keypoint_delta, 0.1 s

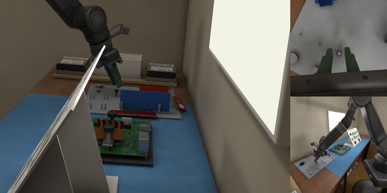R -63 358 1494, 39 89 23, 51 0 -86, 24. Base. Camera 1171, 2 26 97, 100 -7 0

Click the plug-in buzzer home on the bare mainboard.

R500514500499500500499500500 B500500500
